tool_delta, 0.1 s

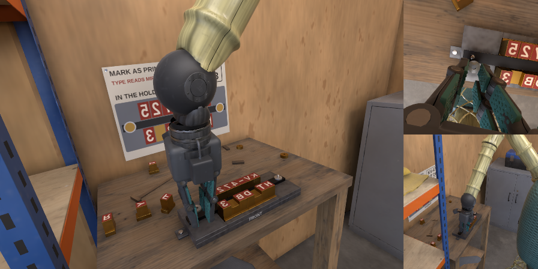R -34 246 307, -4 99 11, 94 0 34, 18. Base. Camera 316, -4 32 95, 99 11 0

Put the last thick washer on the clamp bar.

R503498504500500500494 B500500500
